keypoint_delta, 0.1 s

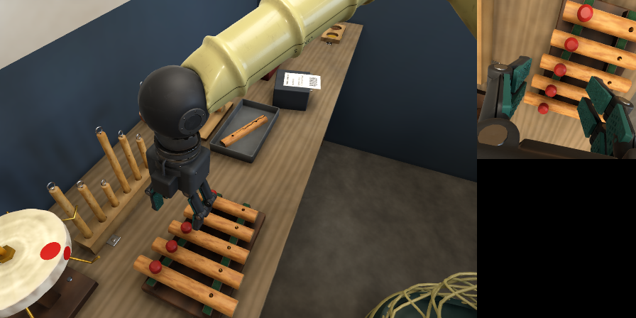R -104 445 298, -11 99 2, 90 11 -42, 71. Base. Camera 592, 0 73 68, 100 0 0

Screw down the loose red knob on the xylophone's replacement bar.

R523476500442480504510514502 B500500500
